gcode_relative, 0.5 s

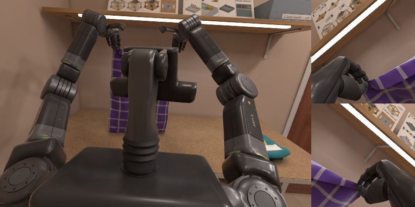R 686 -86 523, 61 6 -79, 79 8 61, 0, tips 17 43 122, 21 57 125, 4 56 124, -13 53 121, -28 55 109. L 682 221 524, 61 -4 -79, -79 6 -61, 0, tips 15 -44 121, 21 -58 125, 4 -56 124, -13 -53 122, -28 -55 109. Base. Camera -176 -29 510, 95 3 -31, 5 -100 6

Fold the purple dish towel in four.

T1 G91 G1 X6.5 Y-30.5 Z42.5 A0.5 B-3.6 C-0.6 S0.0
T2 G91 G1 X9.1 Y-30.2 Z43.3 A-0.3 B-3.6 C-0.5 S0.0
